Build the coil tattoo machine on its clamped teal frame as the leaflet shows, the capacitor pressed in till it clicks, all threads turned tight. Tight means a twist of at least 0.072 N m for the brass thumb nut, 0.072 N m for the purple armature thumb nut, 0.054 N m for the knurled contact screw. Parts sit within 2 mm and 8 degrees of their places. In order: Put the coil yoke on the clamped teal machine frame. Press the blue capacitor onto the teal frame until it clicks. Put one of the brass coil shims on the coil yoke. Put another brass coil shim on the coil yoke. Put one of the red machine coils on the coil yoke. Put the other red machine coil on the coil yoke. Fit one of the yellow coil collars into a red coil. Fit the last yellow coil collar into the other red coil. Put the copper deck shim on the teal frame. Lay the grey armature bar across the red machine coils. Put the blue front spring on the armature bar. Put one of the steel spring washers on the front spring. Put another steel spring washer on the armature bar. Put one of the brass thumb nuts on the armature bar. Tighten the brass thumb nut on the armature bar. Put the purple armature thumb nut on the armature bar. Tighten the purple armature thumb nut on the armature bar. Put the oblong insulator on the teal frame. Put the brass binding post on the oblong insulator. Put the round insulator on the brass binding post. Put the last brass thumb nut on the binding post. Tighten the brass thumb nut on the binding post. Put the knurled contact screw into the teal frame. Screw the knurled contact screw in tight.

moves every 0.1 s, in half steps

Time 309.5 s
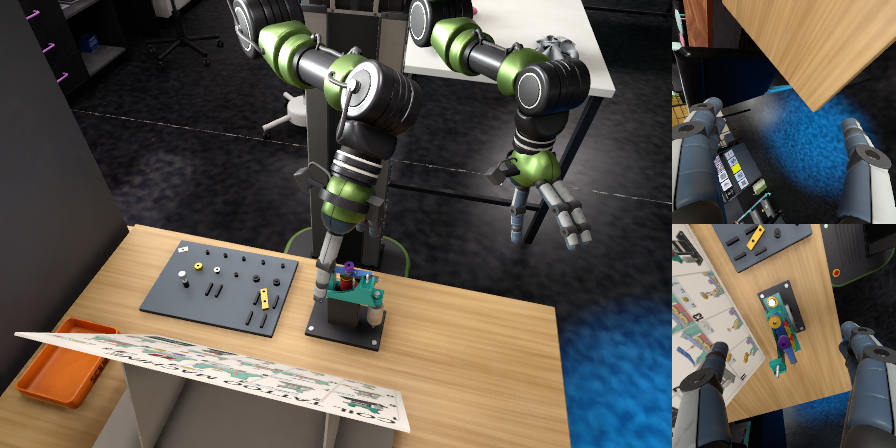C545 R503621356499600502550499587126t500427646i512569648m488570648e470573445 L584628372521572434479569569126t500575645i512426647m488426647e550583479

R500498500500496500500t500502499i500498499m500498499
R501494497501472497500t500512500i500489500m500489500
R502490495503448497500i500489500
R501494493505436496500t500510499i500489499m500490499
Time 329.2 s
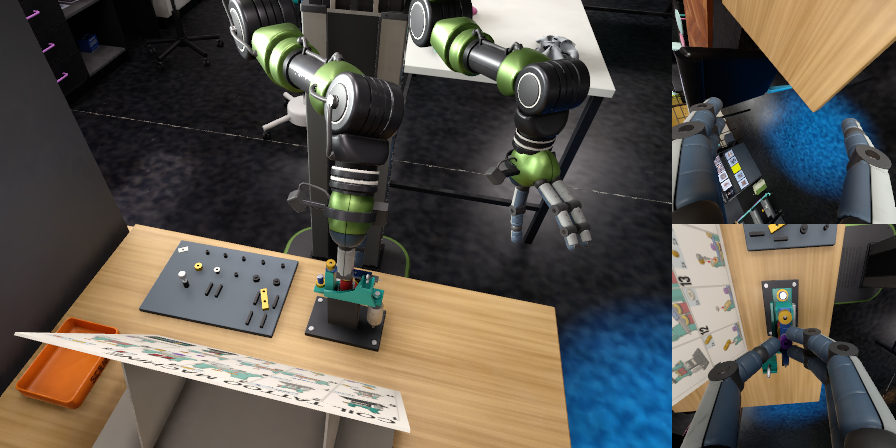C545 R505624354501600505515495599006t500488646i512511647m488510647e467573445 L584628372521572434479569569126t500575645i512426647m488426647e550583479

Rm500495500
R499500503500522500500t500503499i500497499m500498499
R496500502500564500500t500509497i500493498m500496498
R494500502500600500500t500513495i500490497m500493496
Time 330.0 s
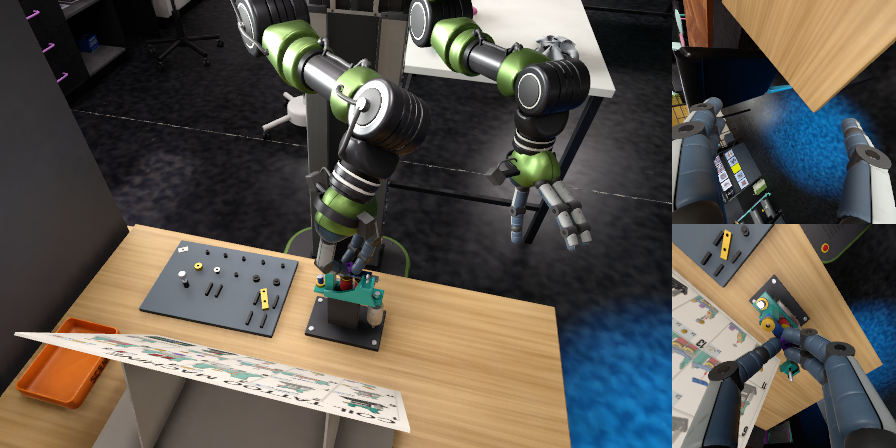C545 R504624354505600503582494557001t500489645i512507646m488507646e473568439 L584628372521572434479569569126t500575645i512426647m488426647e550583479

R498496505499566503500t500503498i500499499m500500499
Rt500497500i500505500m500506501
R499494503t500495501i500507501m500508501
R501492502502478499500t500495501i500507501m500508501
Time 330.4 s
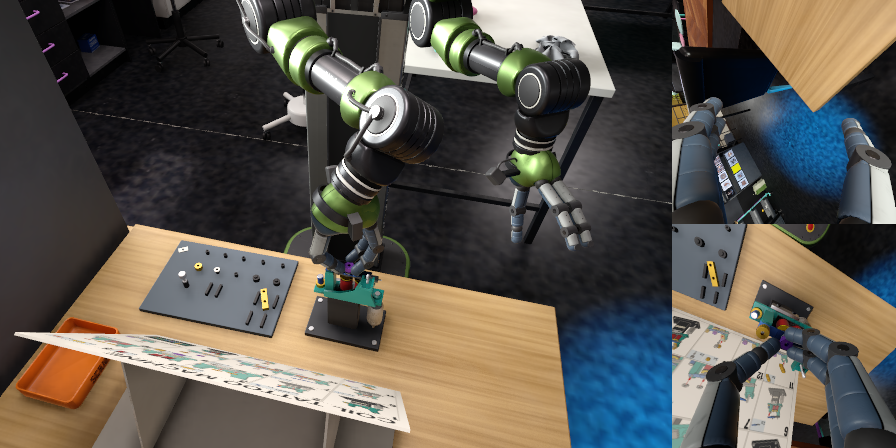C545 R504624355505600501595495531007t500487645i512511646m488511646e475565435 L584628372521572434479569569126t500575645i512426647m488426647e550583479

R500494500502438499500i500506500
R500498500500400500500i500503500m500502500
R498500501500378500500i500501500
R500498500498370501500t500506500i500495500m500495500
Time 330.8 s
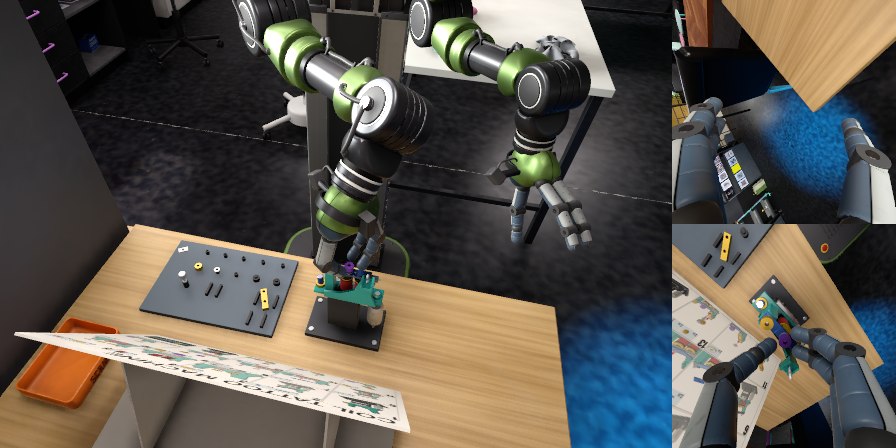C545 R504624354504600504571494570015t500484646i512516647m488516647e472569440 L584628372521572434479569569126t500575645i512426647m488426647e550583479

R500500500497370499500i500495500
R500500500497392499500t500506500i500495500m500495500
R498502501497434499500t500500499i500495500m500494500
Ri500495500m500494500
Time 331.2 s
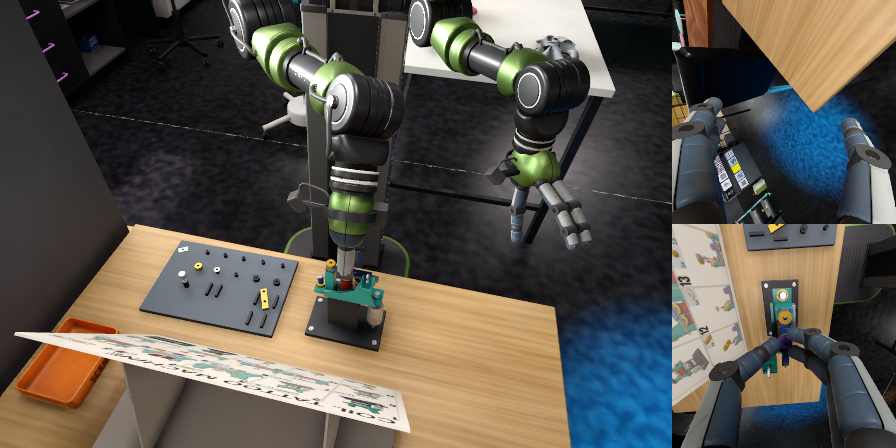C545 R505624354501600505515495599006t500488646i512511647m488511647e467573445 L584628372521572434479569569126t500575645i512426647m488426647e550583479

Ri500499500m500494500
R499500503500522500500t500506498i500497498m500497498
R496500502500564500500t500511496i500494496m500494496
R496500502500600500500t500513495i500492496m500493495
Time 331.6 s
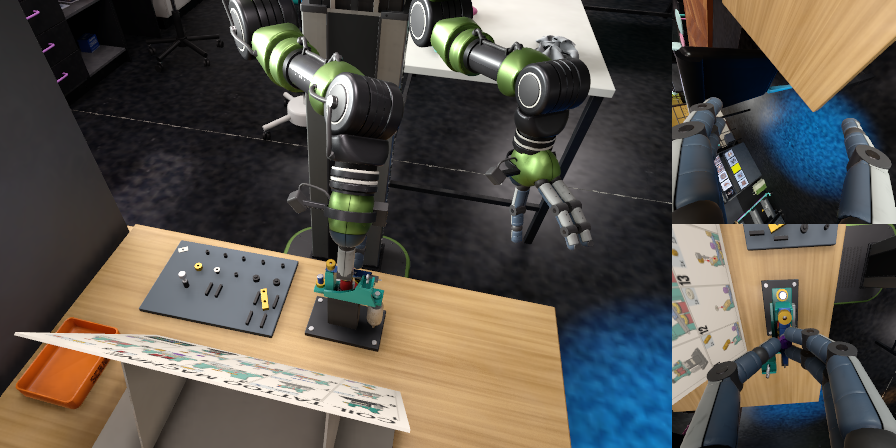C545 R505624354501600505524495597002t500489645i512509646m488507646e468573445 L584628372521572434479569569126t500575645i512426647m488426647e550583479

R495498504500622500500t500510497i500494498m500495498
R496498506498628501500t500510496i500493497m500496498
R497498508498632501500t500511496i500492497
R499498507498610501500t500505498i500496498m500498499
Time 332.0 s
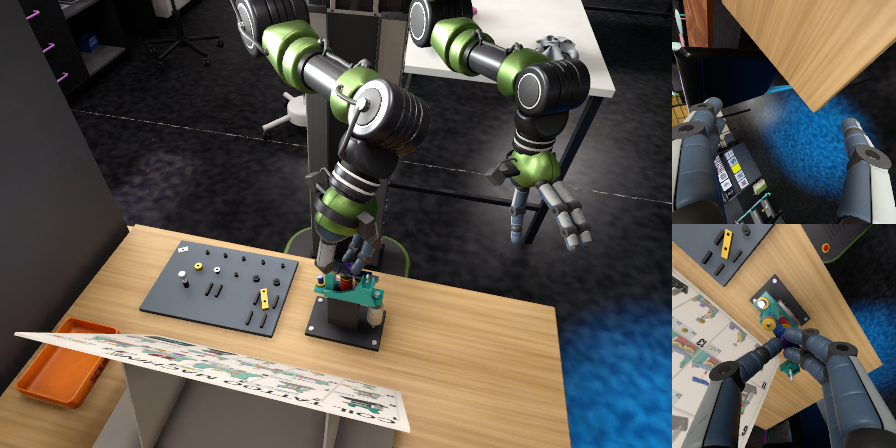C545 R504624354505600503582494557000t500490645i512509646m488506645e473568439 L584628372521572434479569569126t500575645i512426647m488426647e550583479

R498496505501568502500t500500499i500499500m500500499
R500496504t500498500i500502500m500502500
R500494504t500497500i500503500m500503500
R499494503500478500500t500497500i500504500m500504500
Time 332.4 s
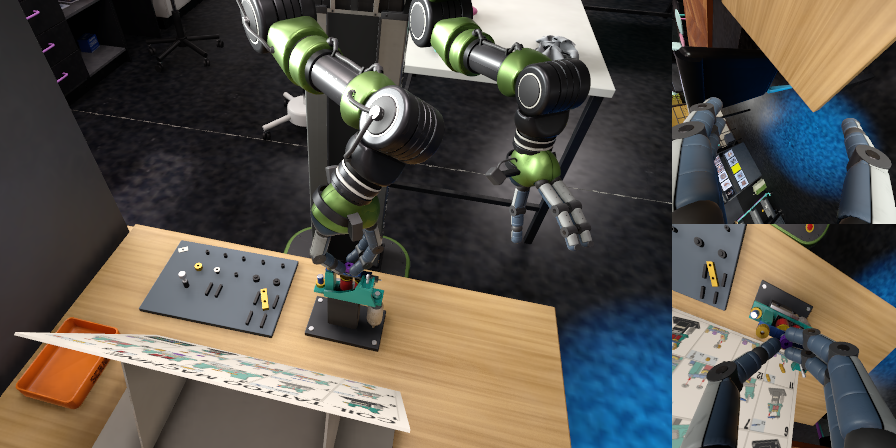C545 R504624355505600501595495531005t500488645i512511646m488507645e475565435 L584628372521572434479569569126t500575645i512426647m488426647e550583479

R501494502500436500500m500503500
R501498502500400500500
R500498500500378500500m500503501
R500498500498372501500t500504501i500496501m500498502
